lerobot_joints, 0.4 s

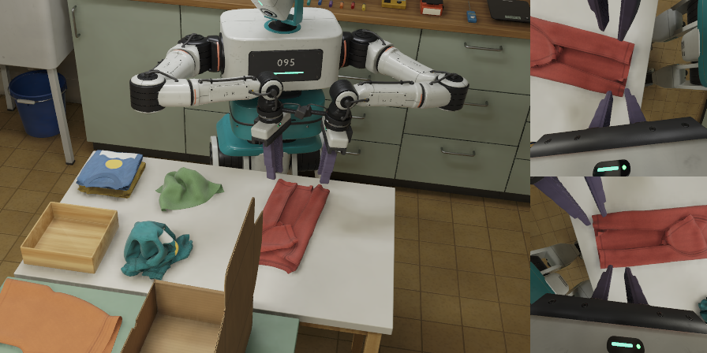R joints 98 28 -91 128 93 -83 49, 314 -46 80, 5 10 -99, 78 -63 -2, 28. L joints 88 37 -84 124 95 -89 -6, 331 88 70, -5 -10 -99, -100 6 4, 28. Torso joints 283. Base. Camera 1820 -330 1184, -79 14 -59, 14 99 3
{"right_j1.pos": 98.3, "right_j2.pos": 28.1, "right_j3.pos": -91.4, "right_j4.pos": 127.9, "right_j5.pos": 93.3, "right_j6.pos": -82.6, "right_j7.pos": 48.9, "right_grip.pos": 22, "left_j1.pos": 88.4, "left_j2.pos": 36.9, "left_j3.pos": -84.2, "left_j4.pos": 124.2, "left_j5.pos": 94.7, "left_j6.pos": -89.1, "left_j7.pos": -5.7, "left_grip.pos": 22, "t1.pos": 282.8, "forward.pos": 0.0, "left.pos": 0.0, "turn_left.pos": 0.0}

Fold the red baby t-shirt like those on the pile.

{"right_j1.pos": 96.0, "right_j2.pos": 21.4, "right_j3.pos": -92.9, "right_j4.pos": 129.7, "right_j5.pos": 89.2, "right_j6.pos": -80.7, "right_j7.pos": 47.8, "right_grip.pos": 22, "left_j1.pos": 86.3, "left_j2.pos": 37.3, "left_j3.pos": -84.5, "left_j4.pos": 125.3, "left_j5.pos": 92.4, "left_j6.pos": -88.2, "left_j7.pos": -21.3, "left_grip.pos": 22, "t1.pos": 282.8, "forward.pos": 0.0, "left.pos": -0.1, "turn_left.pos": 0.0}
